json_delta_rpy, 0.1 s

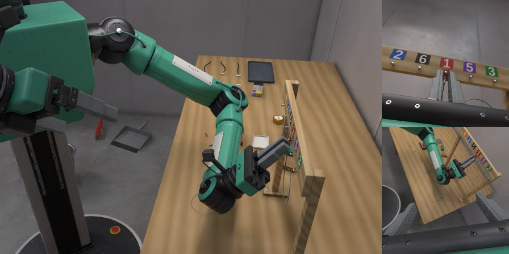R 565 12 488, -11 76 -64, 77 48 43, 110. L 620 402 324, 40 49 78, 77 -64 1, 11. Camera 1028 -90 769, -71 45 -55, 53 85 1

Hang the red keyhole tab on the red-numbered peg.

{"left": {"position": {"x": 0.0, "y": 0.7, "z": -1.4}, "grip": 0.00}}
